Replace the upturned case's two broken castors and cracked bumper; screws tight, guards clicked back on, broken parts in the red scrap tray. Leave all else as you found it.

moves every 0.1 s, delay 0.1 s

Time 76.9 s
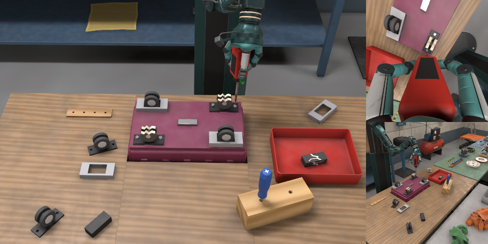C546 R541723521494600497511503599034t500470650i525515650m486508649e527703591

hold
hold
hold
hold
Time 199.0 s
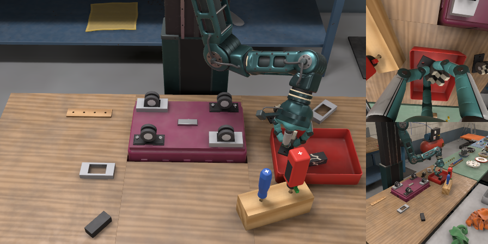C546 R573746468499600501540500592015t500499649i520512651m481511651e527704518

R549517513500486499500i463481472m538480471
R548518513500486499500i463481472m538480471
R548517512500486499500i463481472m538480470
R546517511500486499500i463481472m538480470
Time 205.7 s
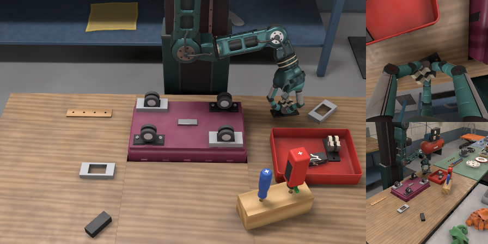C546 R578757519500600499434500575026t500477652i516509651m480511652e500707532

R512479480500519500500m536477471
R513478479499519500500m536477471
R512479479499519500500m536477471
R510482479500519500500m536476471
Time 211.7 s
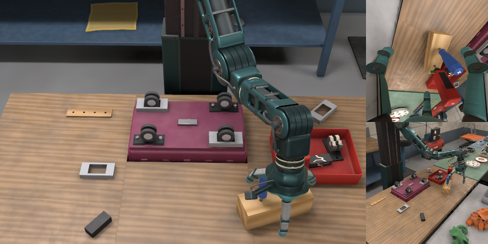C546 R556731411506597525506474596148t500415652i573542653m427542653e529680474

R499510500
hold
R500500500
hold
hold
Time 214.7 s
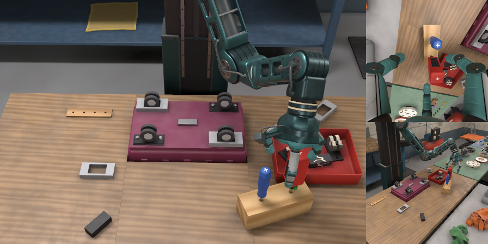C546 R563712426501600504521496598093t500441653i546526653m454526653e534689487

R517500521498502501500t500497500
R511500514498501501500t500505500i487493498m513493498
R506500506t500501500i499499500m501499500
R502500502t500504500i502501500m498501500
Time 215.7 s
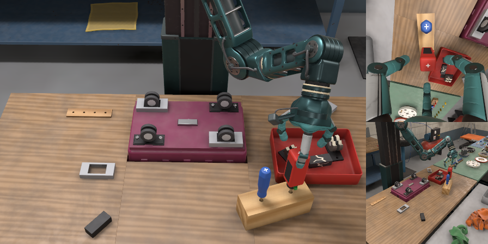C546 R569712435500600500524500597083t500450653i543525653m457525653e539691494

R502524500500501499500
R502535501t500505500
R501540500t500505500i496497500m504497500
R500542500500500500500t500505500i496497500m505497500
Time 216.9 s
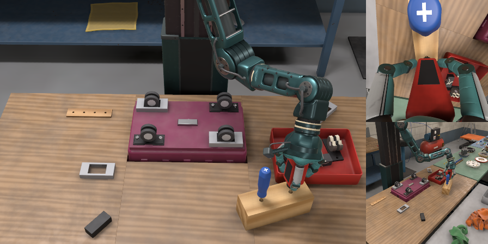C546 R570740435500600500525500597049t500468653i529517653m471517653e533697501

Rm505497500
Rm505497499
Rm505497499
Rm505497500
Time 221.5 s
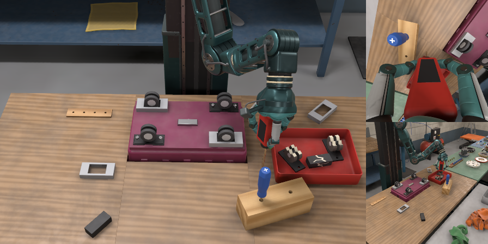C546 R553719453498600501503499600036t500472651i527515651m483510650e525701514

Ri450468450 B441502478
Ri450468450 B436502478
Ri450468450m544475456 B434502477
Ri450468450m544475456 B434502479
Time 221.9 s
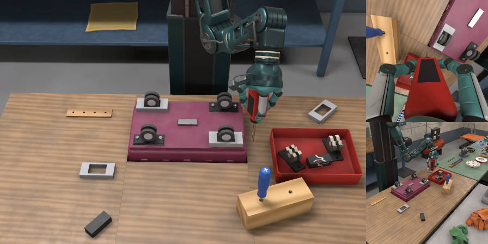C546 R548718476498600501509499600036t500472651i527515651m483510650e524701537

Ri450468450m544475456 B436502479
Ri450468450m544475456 B441501481
Ri450468450m544475456 B448501484
Ri450468449m544475456 B457501486
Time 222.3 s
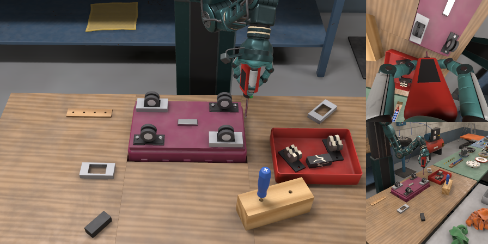C546 R546718501498600501516499599036t500472651i527515651m483510650e526701563

Ri450468449 B467501489
Ri450468450m544475457 B480500494
Ri450468450m544475457 B492500498
Ri450468450m544475457
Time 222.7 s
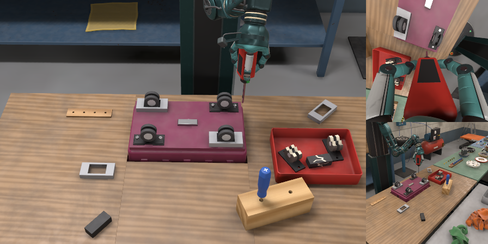C546 R545718515498600501519500598036t500472651i526515651m483510650e527702577

Ri450468449m544475457
Ri450468449m544475457
Rt501545469i450468449m544476457
Rt501545469i450468449
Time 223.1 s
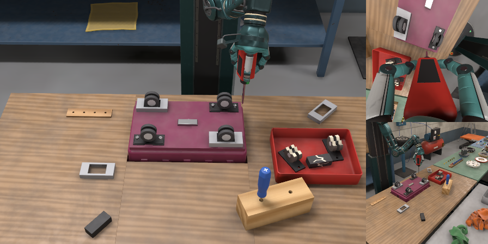C546 R545718514498600501519499598036t500472651i526515651m483510650e527701577

Rt501545469i450468449
Rt501545469i450468449m544476458
Rt501545469i450468449m543476458
Rt501545469i450468449m543476458
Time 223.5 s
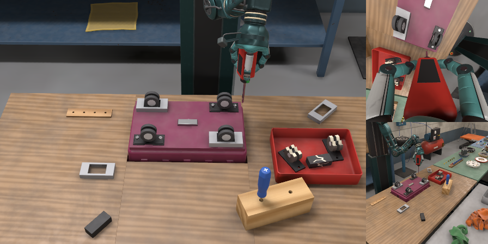C546 R545718515498600501519499598036t500472651i526515651m483510650e527701578

Rt501545469i450468449m543476458
R498498505500499500500t501545469i450467449m543476458
R494498511500496501500i450467448m543476458
R490501515500494501500i450467448m543476458
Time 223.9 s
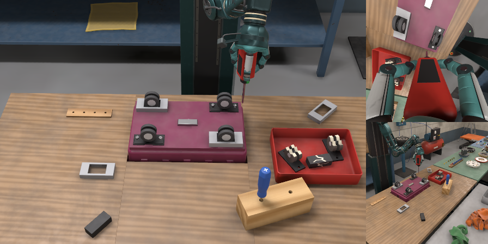C546 R545718515498600501519499598036t500472651i526515651m483510650e527702578

R489507514500494500500i450467448
R491511510500496500500t501545469i450467449
R495512505i450467449m543476459
R498508501t501545468i450467448m543476459
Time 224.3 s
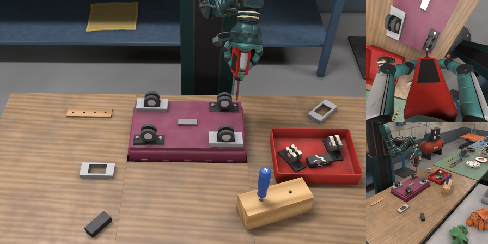C546 R541721520497600501511499599036t500472651i526515651m483510650e523704584

R500503500t501545468i450467448m543476459
Ri450467448m543476459
Rt501545469i450467448m543476459
Rt501545469i450467448m543476459
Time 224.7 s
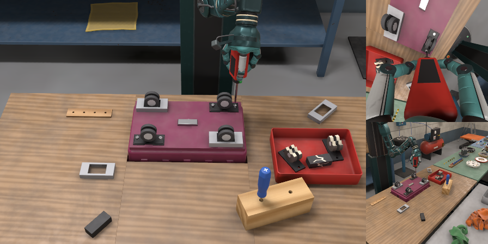C546 R540723520497600501511499599036t500472651i527515651m482510650e522705586

Rt501545469i450467448
Rt501545469i450467448m543476460
Rt501545469i450467448m543476460
Rt501545469i450467448m543476460
Rt501545469i450467448m543476460
Rt501545469i450467448m543476460
Rt501545468i450467447m543476460
Rt501545468i450467447m543476460
Rt501545468i450467447m543476460
Rt501545468i450467447m543476460
R501499499t501545468i450467447m543476460
Rt501545468i450467447m543477460
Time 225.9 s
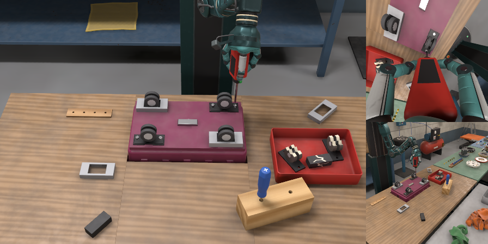C546 R540723520497600501511499599036t500472651i526515651m482510650e522705586

Rt501545469i450467447m542477461
Rt501545469i450467447m542477461
Rt501545469i450467447m542477461
Rt501545468i450467447m542477461
R499502501t501545468i450467447m542477461
R499504501t501545468i450467446m542477461
R499505501t501545468i450467446m542477461
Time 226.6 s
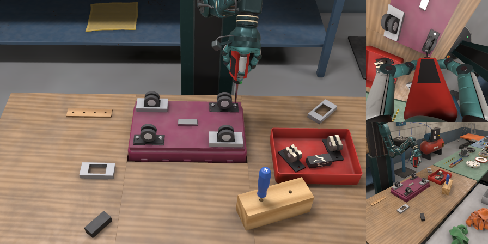C546 R540724520497600501511499599036t500472651i526515651m482510650e522705586

R500504500t501545468i450467446m542477461
R500504500t501545468i450467446m542477461
R500505501t501545469i450467447m542477462
R500507501i450466447m542477462
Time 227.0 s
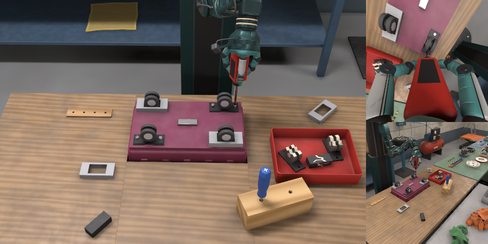C546 R540726520497600501511499599036t500472651i526515651m482510650e522705587

R500509501t501545468i450466447m542477462
R500510501t501545468i450466447m542477462
R500511500t501545468i451467448m542477462
Rt500544471i450471454m545474452
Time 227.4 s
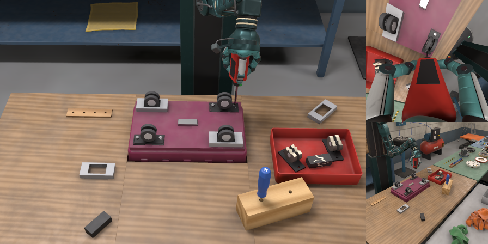C546 R541726521497600500511501599036t500472650i526515650m483510650e521705588

R499511500
R499511501
hold
R500512501
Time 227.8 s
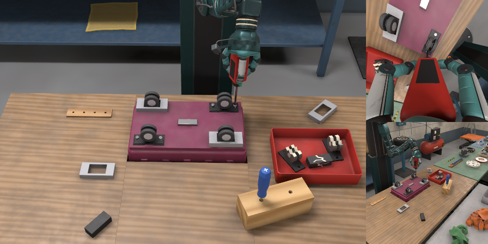C546 R540727520497600500511501599035t500472650i526515650m483510649e521705588

R500512501
hold
hold
R500512501
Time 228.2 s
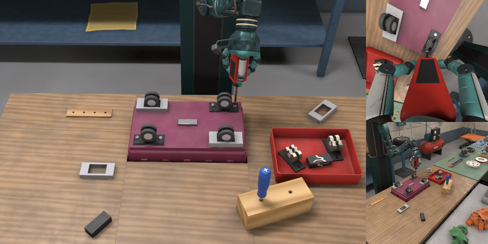C546 R540727520497600500511501599035t500472650i526515650m483510649e521705588

hold
hold
hold
hold
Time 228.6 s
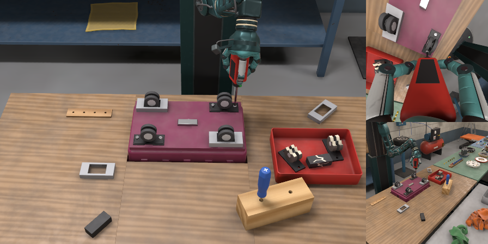C546 R541727520497600500511501599035t500472650i526515650m483510649e521705588

hold
R499511501
hold
hold
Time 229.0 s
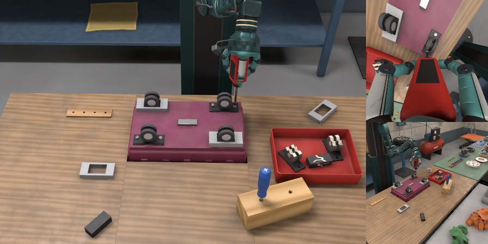C546 R540727520497600500511501599035t500471650i526515650m483510649e521705588

hold
Rm543475456
hold
hold
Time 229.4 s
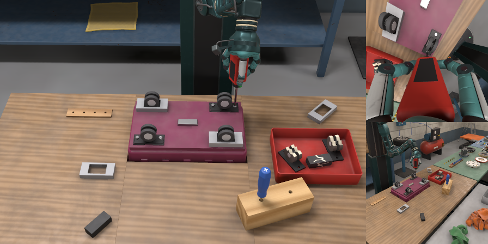C546 R541728520497600499510501600034t500470650i525515650m485509648e521705589

hold
hold
hold
hold
R499506501502495500500
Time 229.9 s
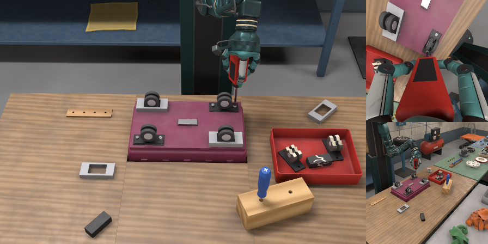C546 R541728520497600499508501600034t500470650i525515650m485509648e521705589

R499503502502489500500
R499500501502491500500
R499497501
R499494501
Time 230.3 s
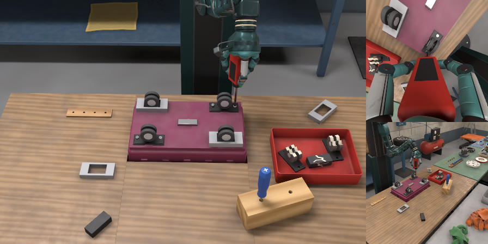C546 R540727520497600500497500600034t500470650i525515650m485509648e520706589

R500491501
R500490501
R500491500
hold
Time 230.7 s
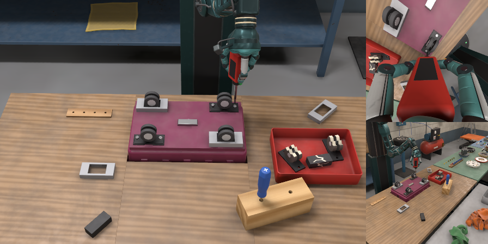C546 R540725521497600501497499600034t500470650i525515650m485509648e521705588

hold
hold
R500499501
hold
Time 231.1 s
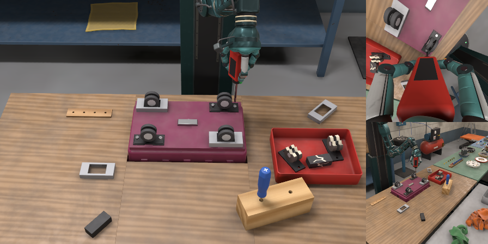C546 R540724520497600501497499600034t500470650i525515650m485509648e521705587

hold
R500487500500502500500
R499475500500505500500
R492466500499511501500
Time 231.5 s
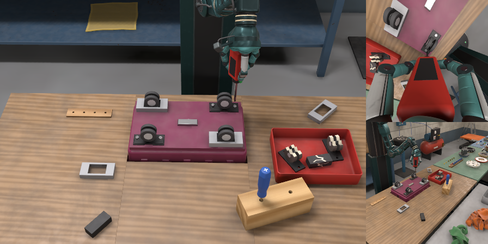C546 R540722521497600501498499600034t500470650i525515650m485509648e522705586

R483467500498516501500
R469481500498518501500
R459501501499519501500
R465520501499516501500
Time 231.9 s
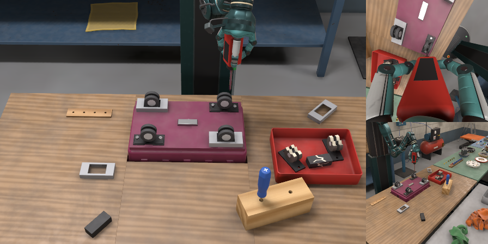C546 R533710520496600499518502598034t500470650i525515650m485509648e523703579

R480530501499512501500
R493529501499507501500
R500521500
R502511500
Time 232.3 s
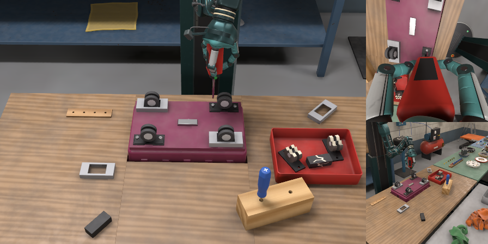C546 R523721521496600499536503593034t500470650i525515650m485509648e519705587

hold
hold
hold
hold
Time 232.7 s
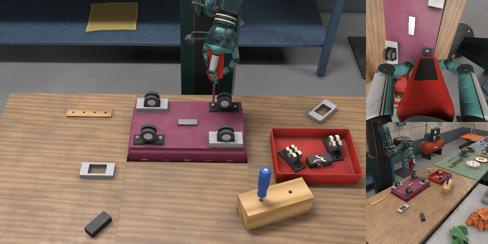C546 R524724521495600498536503593034t500470650i525515650m485509648e518706589

hold
hold
hold
hold
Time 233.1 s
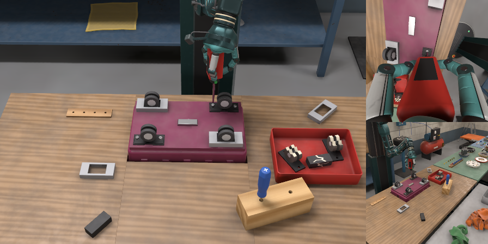C546 R523724521495600498536503593034t500470650i525515650m485509648e518706589

R500501500
R501503500
R501504501
R500504501
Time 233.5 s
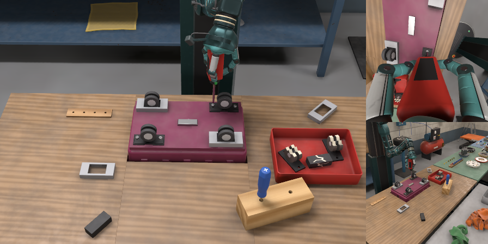C546 R524725521495600499536503593034t500470650i525515650m485509648e518706590

R500505500
R500506500
R500507500
R500509501
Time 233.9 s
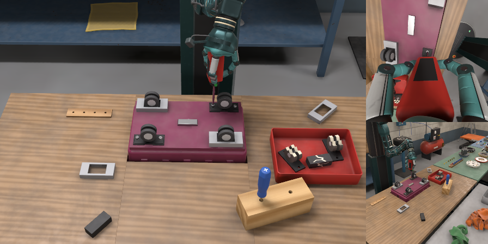C546 R524727521495600498536504593034t500470650i525515650m485509648e518706591

R500510501
R500511500
hold
R500511500
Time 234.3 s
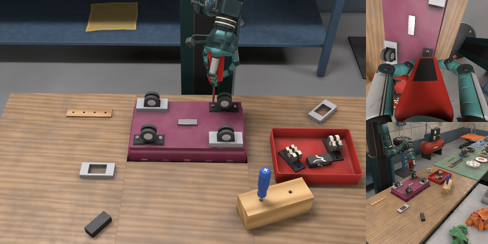C546 R524727521495600497536505593034t500470650i526515650m485509648e518706591

hold
R500512501
hold
R499512501
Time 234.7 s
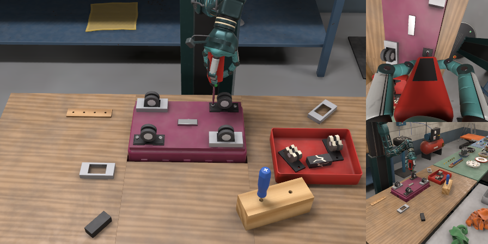C546 R524727521495600497536505593034t500470650i526515650m485508648e518706591

R499512500
hold
R500512500
hold
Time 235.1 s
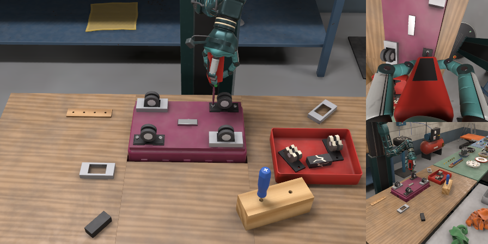C546 R524727521495600497536505593034t500470650i526515650m485508648e518706591

R500512501
hold
hold
hold
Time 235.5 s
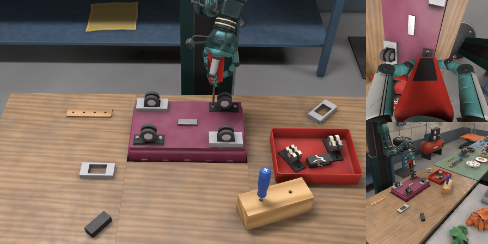C546 R524728521495600497536505593034t500470650i526515650m485508648e518706592

hold
hold
hold
hold
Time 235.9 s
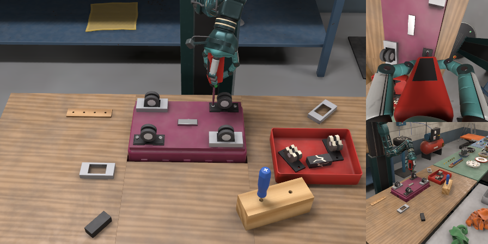C546 R524728521495600497536505593033t500470650i525515650m486508648e518706592

hold
hold
R498510500502502500500
hold
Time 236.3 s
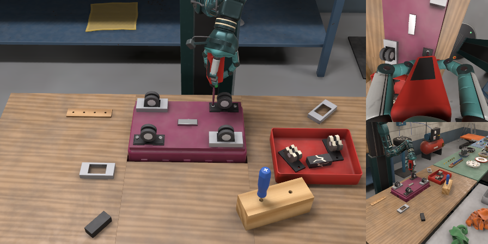C546 R524728521495600497534505594033t500470650i525514650m486508648e517706592

hold
R498507501502495500500
R498504502502488500500
R498501501501491499500
R499498501501497499500
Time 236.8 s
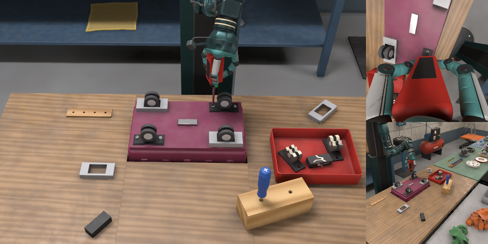C546 R524728521494600497525504597033t500470650i525514650m487508647e517706593

R500494501
R501491501
R500491501
R500492500
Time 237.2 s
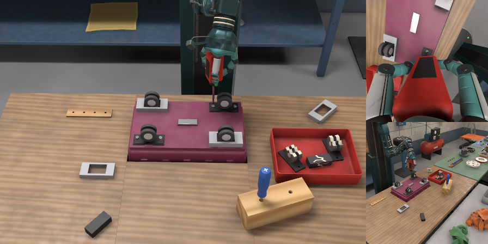C546 R524726521495600498523503597033t500470651i525515650m487508648e517706592

hold
hold
R500499500
hold
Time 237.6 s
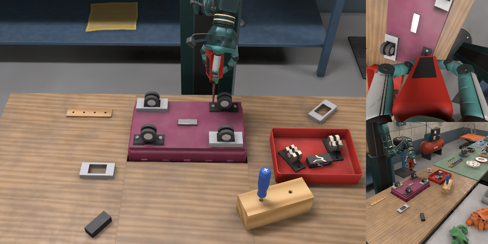C546 R524724521495600498523503597033t500470651i525515650m487508648e517706591

R499498500
R495493499500502500500
R487487498500505501500
R470487495500510501500
R455491492500515500500
